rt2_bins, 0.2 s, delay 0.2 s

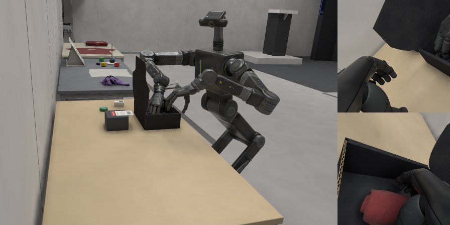R 479 83 34, 2 3 -100, 70 72 4, 83, tips 15 -2 124, 21 96 126, 4 96 125, -13 96 122, -28 96 107. L 500 288 152, 18 -10 -98, -85 49 -21, 60, tips 15 -9 124, 21 -85 126, 4 -84 125, -12 -85 121, -27 -86 110. Base. Camera 1296 1472 594, -51 -80 -31, -85 52 5

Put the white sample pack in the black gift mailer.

0 128 128 129 128 128 128 33 128 128 128 128 128 128 128 128 128 128 128 128 128 128 128 128 128 128 128 128 128 96 128 128 128 128 128 128 128 128 128 128 128 128 128 128 128 128 128 128
